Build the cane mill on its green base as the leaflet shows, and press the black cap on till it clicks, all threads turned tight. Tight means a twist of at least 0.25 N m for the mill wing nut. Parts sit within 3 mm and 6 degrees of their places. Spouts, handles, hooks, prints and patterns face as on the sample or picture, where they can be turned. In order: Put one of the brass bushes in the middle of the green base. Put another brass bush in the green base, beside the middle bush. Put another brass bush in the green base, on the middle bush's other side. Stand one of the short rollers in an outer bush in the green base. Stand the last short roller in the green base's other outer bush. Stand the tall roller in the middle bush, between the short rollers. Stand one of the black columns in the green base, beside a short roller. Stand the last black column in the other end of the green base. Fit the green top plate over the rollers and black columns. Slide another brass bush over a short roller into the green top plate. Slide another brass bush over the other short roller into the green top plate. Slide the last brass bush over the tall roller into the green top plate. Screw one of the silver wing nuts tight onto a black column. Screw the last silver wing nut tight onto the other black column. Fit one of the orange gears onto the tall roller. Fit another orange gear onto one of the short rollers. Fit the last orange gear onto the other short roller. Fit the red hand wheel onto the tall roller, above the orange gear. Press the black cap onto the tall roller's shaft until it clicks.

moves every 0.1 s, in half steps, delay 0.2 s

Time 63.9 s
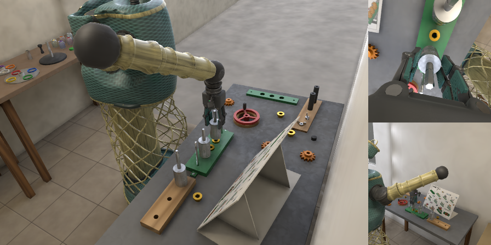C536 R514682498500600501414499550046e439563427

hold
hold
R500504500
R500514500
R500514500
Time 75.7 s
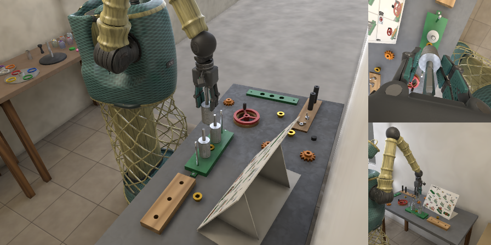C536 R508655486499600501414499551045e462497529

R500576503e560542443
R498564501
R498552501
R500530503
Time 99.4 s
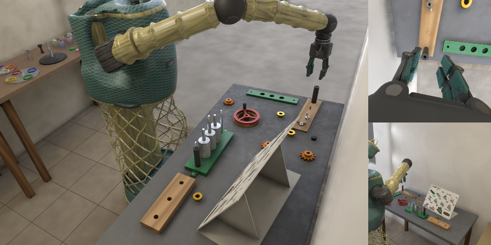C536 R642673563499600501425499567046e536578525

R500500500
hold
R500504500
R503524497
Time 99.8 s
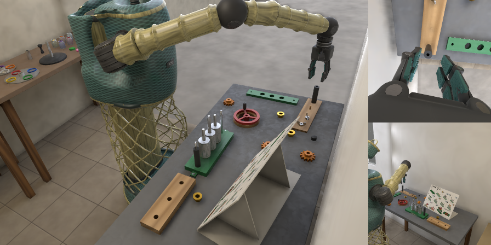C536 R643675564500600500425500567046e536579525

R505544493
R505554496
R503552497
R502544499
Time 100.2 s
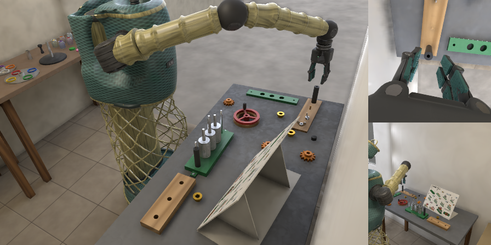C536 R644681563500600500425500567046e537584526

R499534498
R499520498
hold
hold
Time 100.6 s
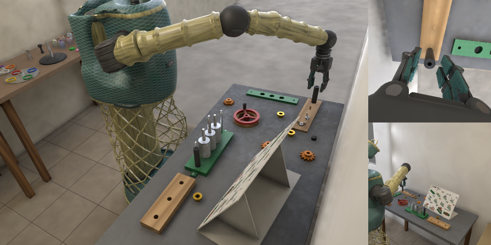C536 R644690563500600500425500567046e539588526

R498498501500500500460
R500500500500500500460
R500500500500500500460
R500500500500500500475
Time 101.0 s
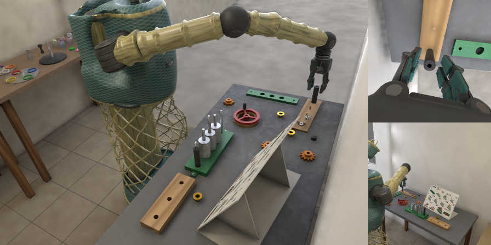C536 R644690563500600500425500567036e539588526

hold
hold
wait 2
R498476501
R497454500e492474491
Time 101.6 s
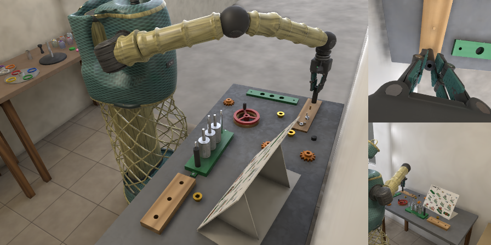C536 R644690563500600500425500567019e539588526

R481440492
R460442483500498500500
R437442471500496500500
R420446465501496502500
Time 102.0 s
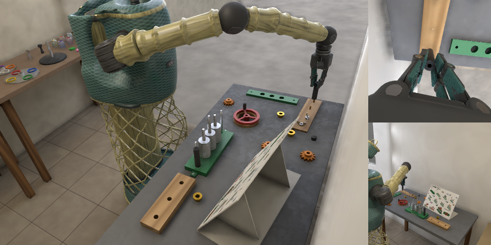C536 R642681562500600500425500566019e535578522

R410450463501496502500e445410434
R406456461500496503500e444418435
R406460461500496503500
R404462459500496503500
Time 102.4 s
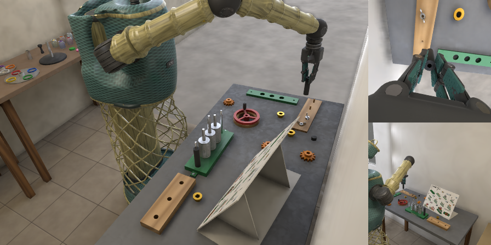C536 R625670555501600500423501564019e524558509

R404464459500496503500
R404466459501496502500e433440444
R402470459501496502500e430446443
R403470458500494503500e428448448
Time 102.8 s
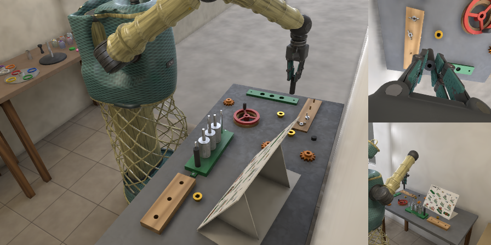C536 R604662546501600500421501562019e510542497

R403470458
R403472461500496503500
R402476459501496502500
R400478458501496502500e420464450
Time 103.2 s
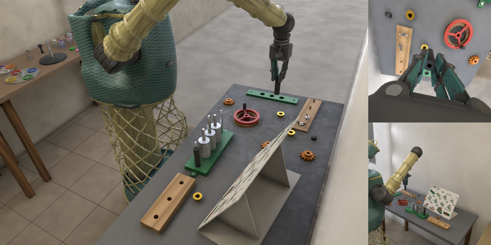C536 R584656538500600500419500559019e494531487

R400478458500496503500e418468451
R400480458500494503500e416470455
R402482459e415474456
R400486458500496503500e413478457
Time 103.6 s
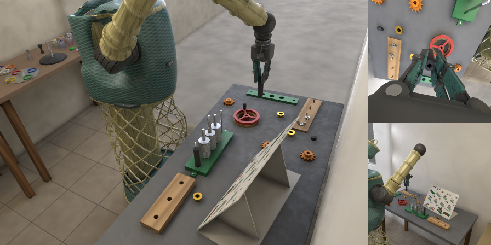C536 R562651529500600501417500556019e475523477

R399490456500496503500e410482457
R400494458498494501500e409486458
R403502458498494501500
R409512461
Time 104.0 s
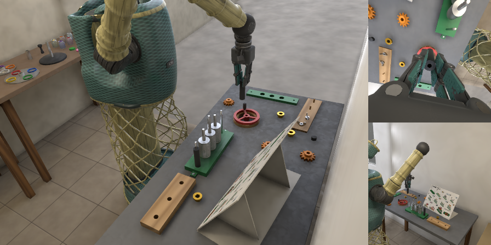C536 R541649520500600501416500554019e456519468

R432526471500498503500
R458532483
R481524492
hold
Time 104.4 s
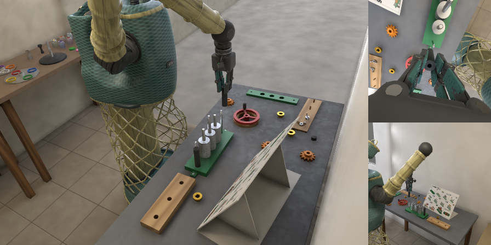C536 R524652513500600501414499551019e445519463

hold
hold
R500500497502500499500
R499502496
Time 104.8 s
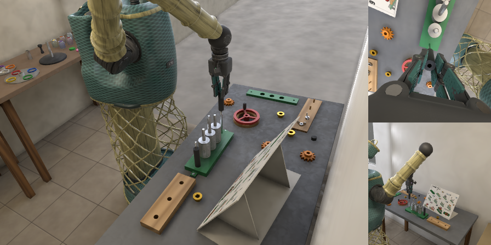C536 R522654512499600500414499551019e445519463

R497506497
R500510500
R501508502
hold
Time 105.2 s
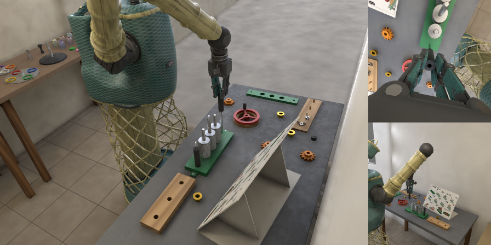C536 R522655511500600501414499551019e445520462

hold
hold
R501516502
R501534502e526512497
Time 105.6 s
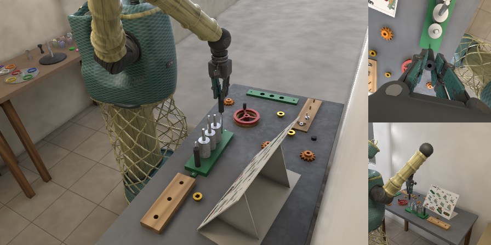C536 R522656511500600501414499551019e445520462

R500548500
R500556500
R498562501
R500564503
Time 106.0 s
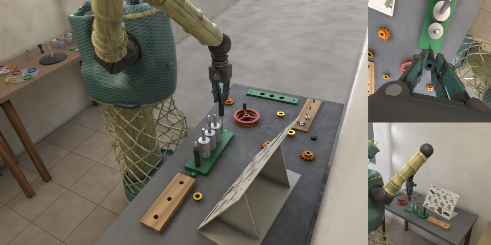C536 R522664511499600501414499551019e453522462

R501564502e556520508
R500560500
R500552500
R498540501
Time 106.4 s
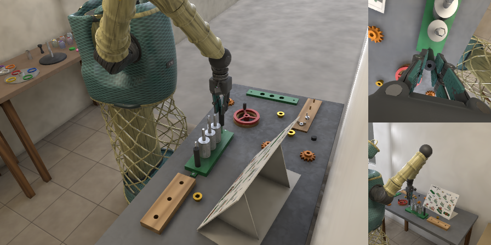C536 R522678512499600501414499551019e465527464

R500528500
R500518500
R500508500
hold
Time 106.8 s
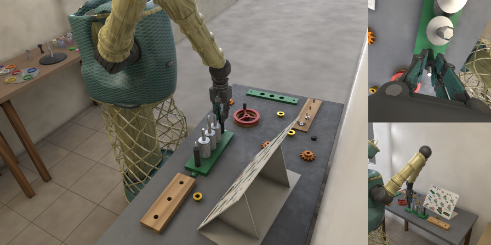C536 R522686512500600501414499551019e472529467

hold
R500504500500500500516
hold
hold
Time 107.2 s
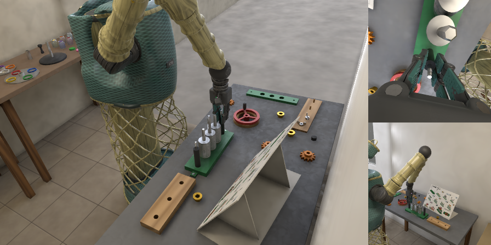C536 R522687512500600501414499551020e472529467

hold
hold
hold
hold
R500474500
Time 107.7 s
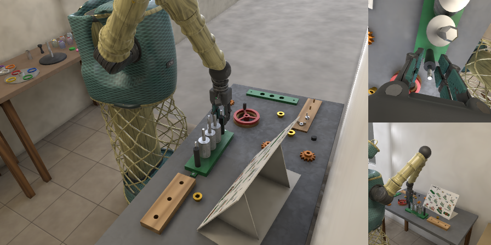C536 R522687512500600501414499551035e473529467

R498446501e449484482
R498426501e433478478
R502422506500498500500e435478484
R519434520500488500500
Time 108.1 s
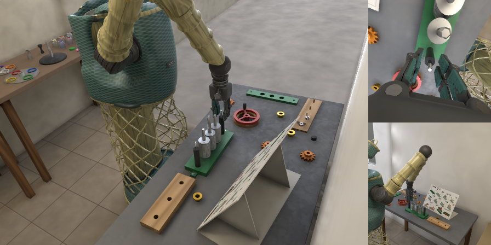C536 R522678512500600501414499551035e463526464

R539454538501478502537
R554476554500468503500
R562492560500464500500
R565502563500462500500e569526518
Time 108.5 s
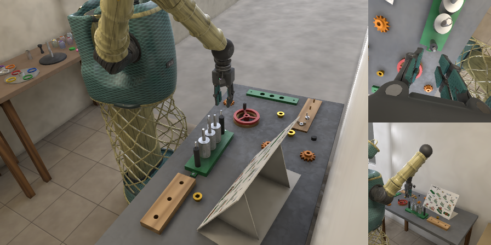C536 R529667519499600501407499538056e462524465

R562506563500462500500e571530517
R562510563502462499500e572532521
R563512564500464497500e570532525
R563516564500464497500
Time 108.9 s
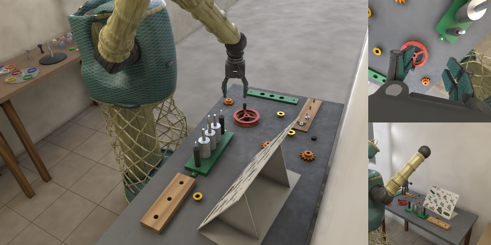C536 R543668532499600501401499510072e478530470

R564518562500462500500
R562520560500462500500
R562520563500462497500e565544529
R562522563500462497500
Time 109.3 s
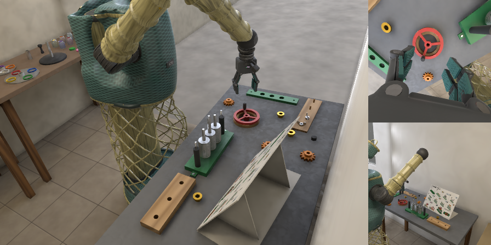C536 R556671545499600500402499482072e493538477

R562524563502464499500
R564526562502464499500
R564526562499462498500e560552539
R562528563499462498500
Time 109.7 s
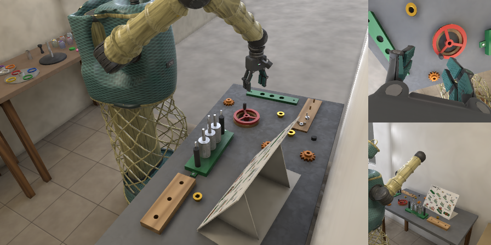C536 R570676559499600501410499456072e507549484

R561532561500464497500
R561536561500464497500
R561538561500462500500e552564545
R564544562500462500500e551572543
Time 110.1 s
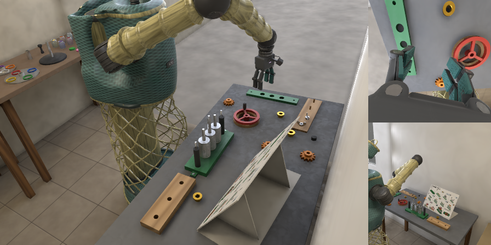C536 R583683572500600500426500433072e520561494

R560550557500466497500e548568549
R544550544500474497500e537556542
R526544528500484497500e524542529
R512528511500492497500
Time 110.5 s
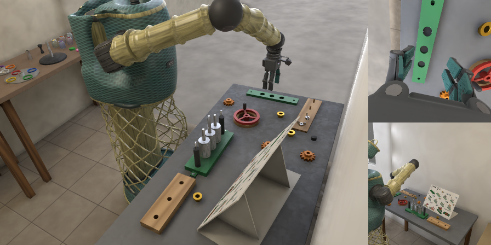C536 R595693584499600500445500416072e530575504

hold
hold
hold
R499518498
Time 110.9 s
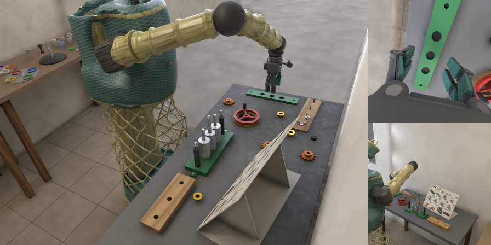C536 R597697586500600500448500414072e531578505

R500536497
R500548497
R499548498500498500500
R497542500e510530502
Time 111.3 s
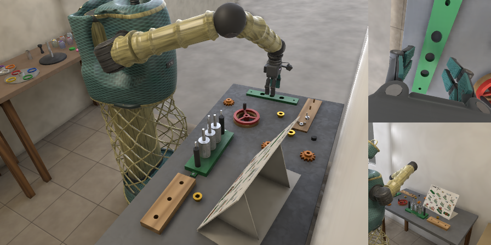C536 R597703585500600500448500415072e533581506

R500530500
R502514499
hold
hold
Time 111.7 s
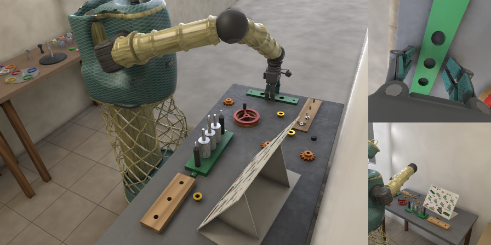C536 R597710585500600500449500414072e534586507

R500498500500500500460
R500500500500500500460
R500500500500500500460
R500500500500500500460
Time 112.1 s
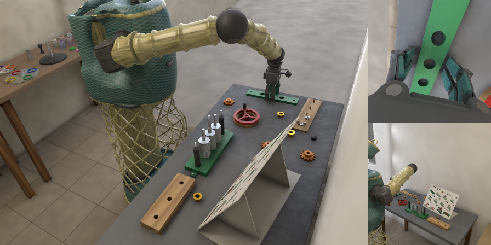C536 R597710585500600500449500414051e534586507

R500500500500500500490
R500500500500500500490
R500500500500500500490
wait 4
R495476497500502500500
R487452487500506500500
R472430469500514500500e471440464
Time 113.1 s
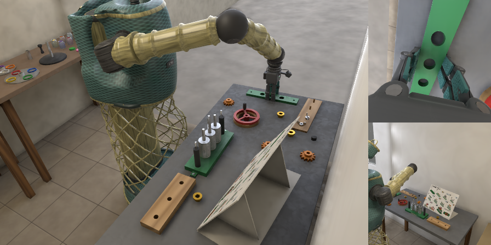C536 R597710585500600500449500414050e533585506

R456422453500522500500e459430451
R446424441500528500500e452428441
R441430435501530502500e446428441
R438438431500530503500e442428442
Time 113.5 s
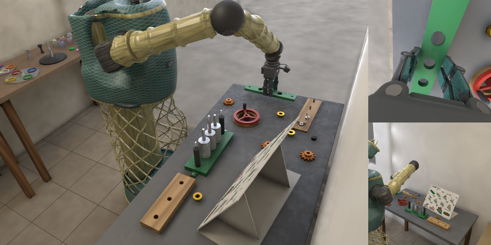C536 R590696578501600500438501421050e525570497

R436442428498532501500e439434444
R434444430500532500500e433434447
R433446428501532502500e427436446
R433448425500532503500e426442447
